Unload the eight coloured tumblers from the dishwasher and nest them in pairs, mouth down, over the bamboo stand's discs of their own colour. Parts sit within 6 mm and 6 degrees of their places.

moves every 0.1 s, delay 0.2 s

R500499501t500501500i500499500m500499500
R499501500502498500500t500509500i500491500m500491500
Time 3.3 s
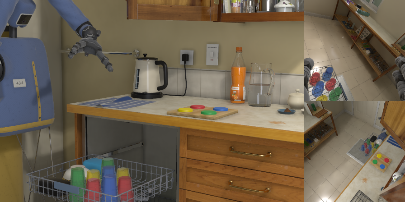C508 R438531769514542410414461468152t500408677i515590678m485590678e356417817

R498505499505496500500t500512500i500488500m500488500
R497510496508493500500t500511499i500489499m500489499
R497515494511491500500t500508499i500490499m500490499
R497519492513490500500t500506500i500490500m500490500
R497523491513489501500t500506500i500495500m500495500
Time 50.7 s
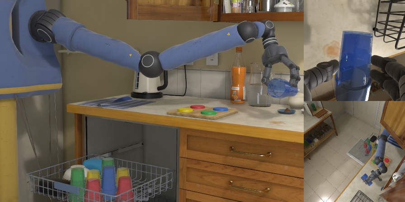C508 R637554727520586454571455447059t500460676i515540678m485541678e502534772

hold
B499500500
B494499501
B486497502
B478495503
B470493503
B462492503
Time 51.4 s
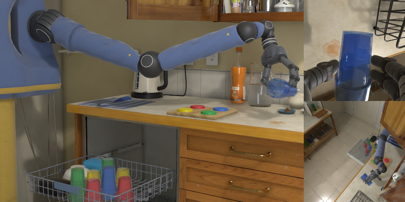C508 R636554726520586453572455447059t500460676i515540678m485541678e501534770

B456490504
B450489505
B444488505
B439486505
B435485506
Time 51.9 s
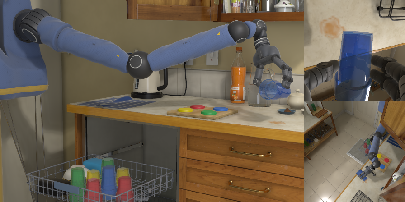C508 R624554710521586454572455448059t500460676i515540678m485541678e490534755

B433485507
B431485507
B430484506
B429484506
B430484506
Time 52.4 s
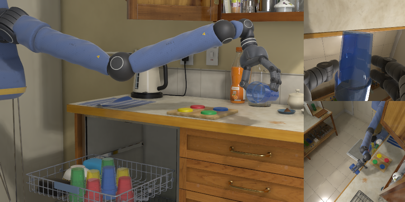C508 R609554690522586454573455449059t500460676i515540678m485541678e472534730

B432485506
B435486506
B439486506
B443487505
B448489505
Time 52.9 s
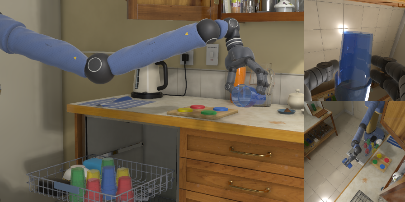C508 R590554663523586455575455451059t500460676i515540678m485541678e454534702

B454490504
B461491504
B469493503
B476495502
B484496501
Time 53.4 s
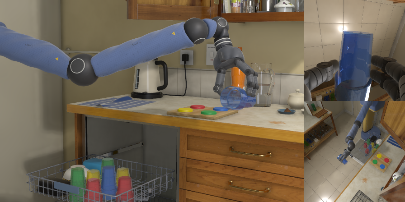C508 R578554647524586456575455453059t500460676i515540678m485541678e441534682

B492498501
hold
hold
hold
hold
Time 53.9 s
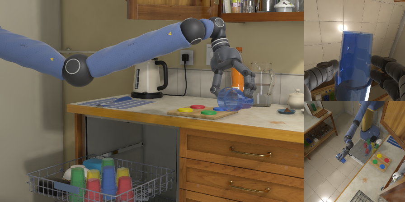C508 R576554643524586456576455453059t500460676i515540678m485541678e438534676

hold
R497496500
R497492501e502489500
R497487501e502483500
R497481500e502478500
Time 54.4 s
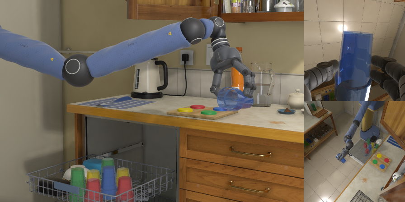C508 R576554643524586456576455453059t500460676i515540678m485541678e438534676

R497477500e502475500
R498473501e502472500
R498474501e502471500
R498475501e502471500
R498475501e502471500
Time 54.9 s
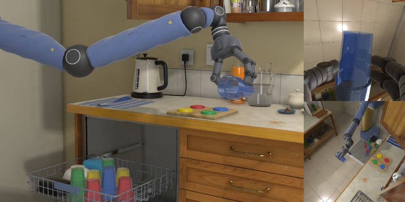C508 R576543643524586456576455453059t500460676i515540678m485541678e438525676

R497475501e502471500
R497476501e502472500
R497476500e502473500
R498477500e502473500
R497479501e502473500
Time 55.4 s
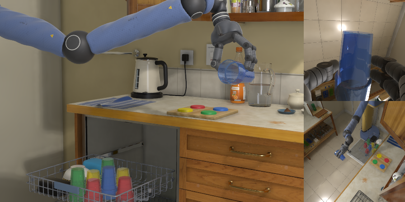C508 R576531643524586455576455453059t500460676i515540678m485541678e438513677

R497479501e502474500
R497479501e502475500
R497479501e502475500
R497479501e502475500
R498480501e502475500
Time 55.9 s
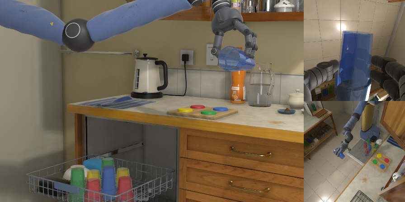C508 R576521643524586455576455453059t500460676i515540678m485541678e438503677

R498479501e502474500
R497478501e502473500
R497477500e502473500
R497478500e502474500
R497479501e502474500
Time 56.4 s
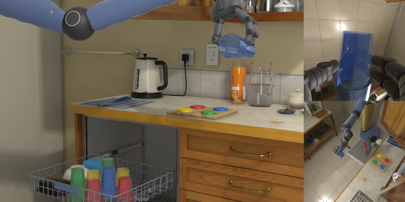C508 R576510643524586455576455453059t500460676i515540678m485541678e438493677

R497479501e502473500
R497479501e502473500
R497481501e501474500
R497486501e501478500
R497491501e502484500
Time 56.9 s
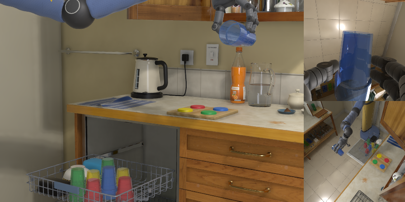C508 R576500643524586455576455453059t500460676i515540678m485541678e438482676

hold
hold
hold
hold
hold
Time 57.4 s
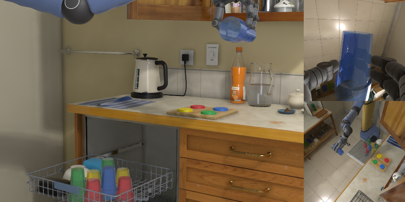C508 R576498643524586455576455453059t500460676i515540678m485541678e438478676

R498502511504501499500
R500508522508503497500
R502515534511504495500
R503518541514505494500
R503520545515505493500
R502519545515505492500
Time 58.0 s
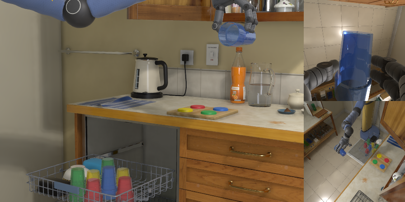C508 R577502651526589464572457445059t500460676i515540678m485541678e438483681

R500520545515505492500
R499519545514505491500
R499519546513505490500
R500519546513505489500
R499519546513505489500
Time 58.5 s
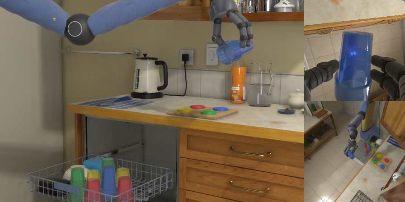C508 R579514675536592486561466428059t500460676i515540678m485541678e436500697

R498518546513504489500
R497518546513504488500
R497518546512505487500e478533524
R496517546511505487500
R496517545511505486500
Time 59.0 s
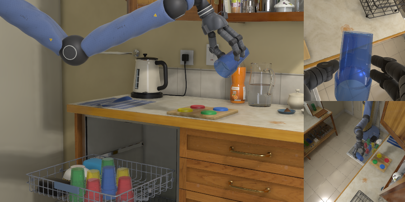C508 R579524701554584504548474416059t500460676i515540678m485541678e426520715

R496517545511505486500
R495517546510505486500
R495517545509505485500
R495517545509505484500
R495517544509505484500
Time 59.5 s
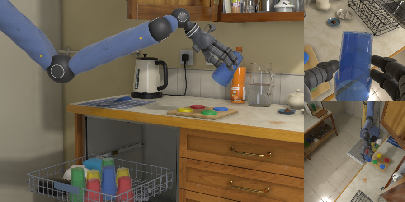C508 R578533723571569513535482408059t500460676i515540678m485541678e410539728

R495518543508505484500
R495518543507505484500
R495518542507506484500e473517520
R495519541507507484500e476514523
R496521541506507484500
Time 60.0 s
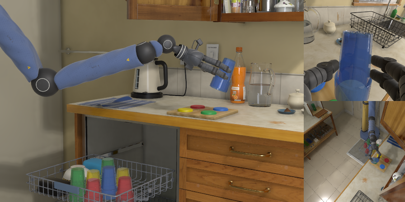C508 R577543749589543515521490403059t500460676i515540678m485541678e392553738

R496521540505507484500
R497520537505508485500
R497516529503508489500
R497511521502508493500
R498505510501505496500
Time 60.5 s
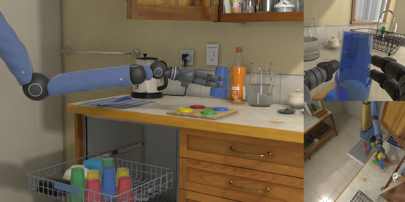C508 R575554770599515506507498400059t500460676i515540678m485541678e380558752

hold
hold
hold
hold
hold
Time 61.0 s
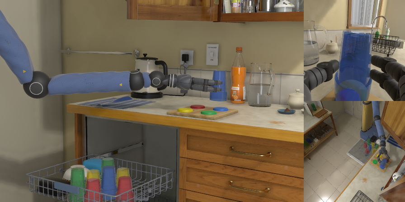C508 R575558775600508499499500400059t500460676i515540678m485541678e379557759

R499498499
R500498497
hold
hold
Rt500509499i500491498m500491499
hold
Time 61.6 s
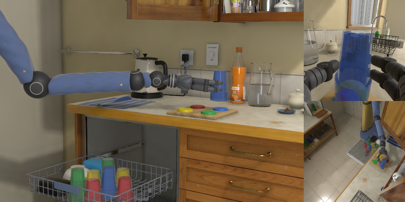C508 R575558774600509499499500400059t500460676i515540678m485541678e380557759

R499501502500501500500
R502509507499503500500
R505517510499505499500
R504520508499504499500
R501517504499502500500
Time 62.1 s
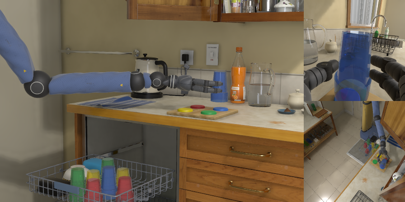C508 R576560775600509497497499400059t500459677i515539678m485541678e381556760

R499511500
R498505499
R498504499
R498504500
R499502500
